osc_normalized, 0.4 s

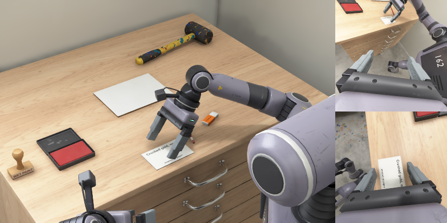R 416 -402 38, 39 39 -83, 71 -70 1, 85. L 418 18 195, -18 -78 -59, -97 2 26, 94. Camera 230 752 1011, 12 -80 -59, -99 -16 2

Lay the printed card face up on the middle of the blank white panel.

[-0.035, -0.015, -0.043, 0.000, 0.000, 0.000, -0.81, 0.000, 0.000, 0.000, 0.000, 0.000, 0.000, -1.00]
